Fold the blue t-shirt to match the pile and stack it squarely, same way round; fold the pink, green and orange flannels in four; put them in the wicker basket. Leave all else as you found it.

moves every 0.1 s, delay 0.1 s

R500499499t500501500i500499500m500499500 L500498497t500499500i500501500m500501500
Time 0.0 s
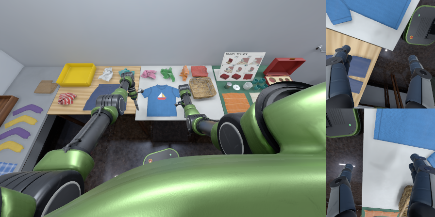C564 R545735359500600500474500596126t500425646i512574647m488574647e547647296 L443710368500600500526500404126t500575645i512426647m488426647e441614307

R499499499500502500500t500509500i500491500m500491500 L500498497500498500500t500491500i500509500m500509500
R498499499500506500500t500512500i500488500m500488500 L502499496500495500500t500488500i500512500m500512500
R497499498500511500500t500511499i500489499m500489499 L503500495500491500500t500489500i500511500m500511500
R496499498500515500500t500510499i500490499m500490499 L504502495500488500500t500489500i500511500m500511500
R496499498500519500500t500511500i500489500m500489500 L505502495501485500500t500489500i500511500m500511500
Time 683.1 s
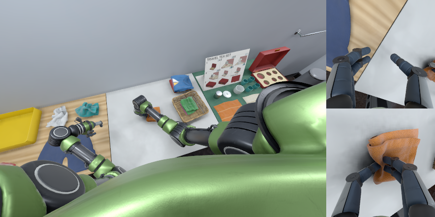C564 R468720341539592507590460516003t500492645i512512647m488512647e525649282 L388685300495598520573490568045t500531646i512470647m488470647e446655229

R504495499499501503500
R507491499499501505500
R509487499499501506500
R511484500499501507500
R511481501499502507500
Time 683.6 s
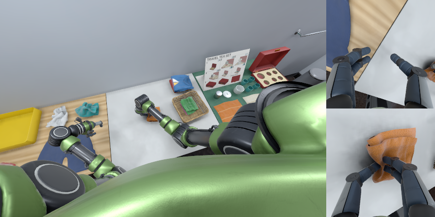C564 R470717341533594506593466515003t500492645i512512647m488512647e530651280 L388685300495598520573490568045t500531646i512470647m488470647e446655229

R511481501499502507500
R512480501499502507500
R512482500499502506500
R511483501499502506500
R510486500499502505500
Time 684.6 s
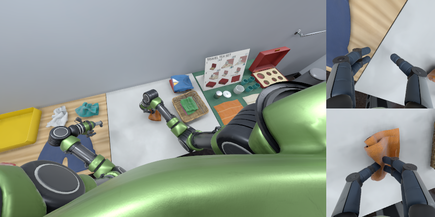C564 R476706341521598503597479512003t500492645i512512647m488512647e537653276 L388685300495598520573490568045t500531646i512470647m488470647e446655229

R503494500500502501500
R506487501500503502500
R511479501500505503500
R514473502500507503500
R517468502500508504500
R519465502500509504500
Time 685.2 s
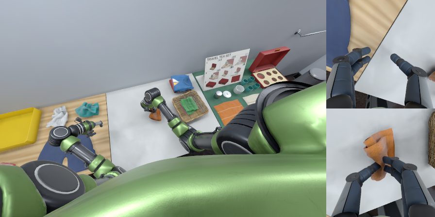C564 R479699342518598501598482506002t500492645i512512647m488512647e539653274 L388685300495598520573490568045t500531646i512470647m488470647e446655229

R522464502500510504500
R523464502500512504500
R523463501500513503500
R524462501500514503500
R525462500500514503500
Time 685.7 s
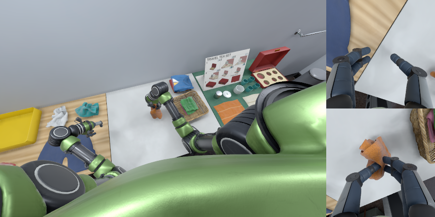C564 R488684343512599499599488490002t500492645i512511647m488512646e542654272 L388685300495598520573490568045t500531646i512470647m488470647e446655229

R527464500500514503500
R529468500501514503500i500477489
R530472500501515503500
R532479500501515502500
R533484501500515501500
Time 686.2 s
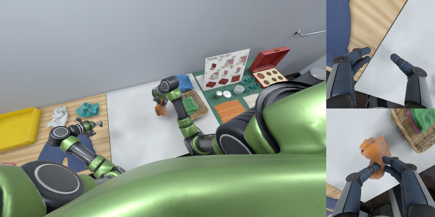C564 R499671343507600498595493470002t500492645i512511646m488512646e545654270 L388685300495598520573490568045t500531646i512470647m488470647e446655229

R536488502500515501500
R538490502501516501500
R540491502501516501500
R542492502501516500500
R543493503501516500500
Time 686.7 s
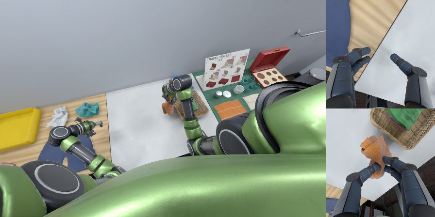C564 R514666344504600497586495449002t500492645i512511646m488512646e548655266 L388685300495598520573490568045t500531646i512470647m488470647e446655229

R544494503501516500500
R544496503501515501500
R544496502501515501500
R543498501501515501500
R542499500501516500500
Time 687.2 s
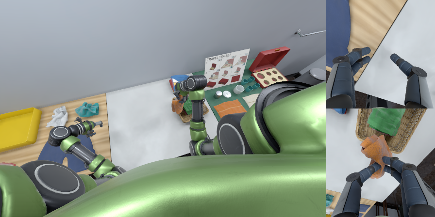C564 R533664346502600498573497431001t500493645i512511646m488512646e550655263 L388685300495598520573490568045t500531646i512470647m488470647e446655229

R541501500501515500500
R541503499501515500500
R541505499501515500500
R541507498501515500500
R539509497501514500500
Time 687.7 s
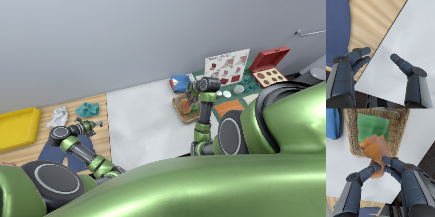C564 R550665346501600498556498417001t500493645i512511646m488512646e550655260 L388685301495598520573490568045t500531646i512470647m488470647e446655229

R536509497501513500500
R530508497501511500500
R524506498501509500500
R515504498
hold
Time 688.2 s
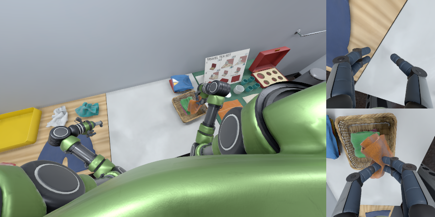C564 R563669345500600499542500409001t500493644i512511646m488512646e549655257 L388685301495598520573490568045t500531646i512470647m488470647e446655229

hold
hold
hold
hold
hold
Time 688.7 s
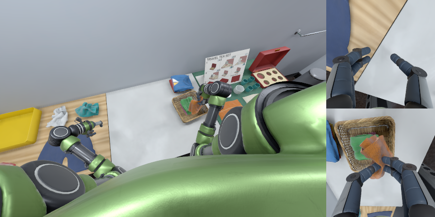C564 R564669345500600500541500409001t500493644i512511646m488512646e549655257 L388685301495598520573490568045t500531646i512470647m488470647e446655229

hold
hold
hold
hold
hold
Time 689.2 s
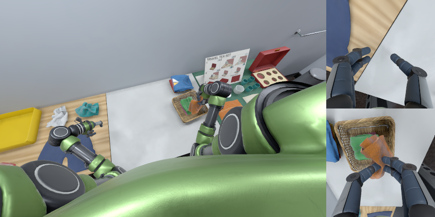C564 R564669345500600500541500409001t500493644i512511646m488512646e549655257 L388685301495598520573490568045t500531646i512470647m488470647e446655229

hold
hold
hold
hold
hold
hold
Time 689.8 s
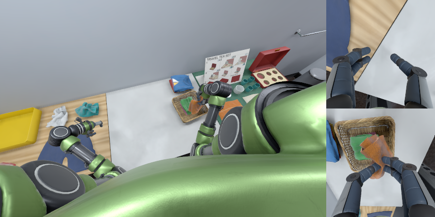C564 R564669345500600500541500409001t500493644i512511646m488512646e549655257 L388685301495598520573490568045t500531646i512470647m488470647e446655229

hold
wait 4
R500503498
R501508497
R501514496499501499500
R501518497498501499500
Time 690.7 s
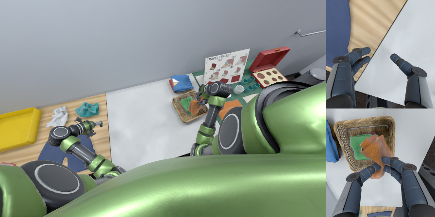C564 R564671344500600499541499409001t500493644i512511646m488512646e549655255 L388685301495598520573490568045t500531646i512470647m488470647e446655229

R500521499497500499500
R499524502497500499500
R498524505498500499500
R496522508
R495519512
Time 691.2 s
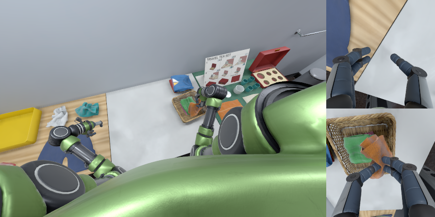C564 R564680345502600496541495409001t500493644i512511646m488512646e548655254 L388685301495598520573490568045t500531646i512470647m488470647e446655229

R493517516
R493516518
R492516519
R493516519
R493516518502500501500
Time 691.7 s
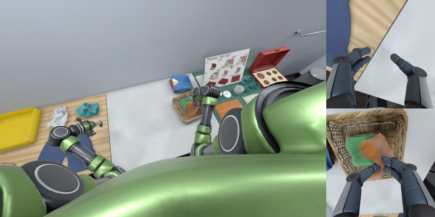C564 R561687352502600495541495409001t500493644i512511646m488512646e550655258 L388685301495598520573490568045t500531646i512470647m488470647e446655229

R493516518503500501500
R493517517504500501500
R493517517504501501500
R493517517504501502500
R493516517505500502500
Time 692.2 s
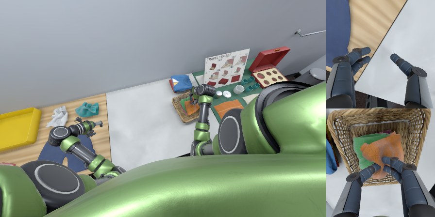C564 R558695360501600499540499409001t500493644i512511646m488512646e550655262 L388685300495598520573490568045t500531646i512470647m488470647e446655229

R493515517506500503500
R493514516506500503500
R493514515506501503500
R494511512505500502500
R496509509505500502500
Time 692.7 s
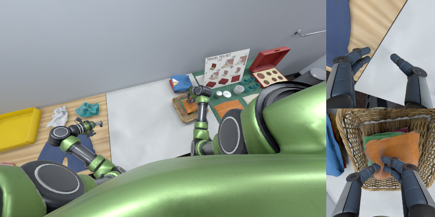C564 R555701368497600506540507409001t500493645i512511646m488511646e550655263 L388685300495598520573490568045t500531646i512470647m488470647e446655229

R498505505503500501500
hold
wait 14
R500499500t500526484m500479490
Rt500518489i500484492m500485493
R500500501t500500497i500499498m500499498
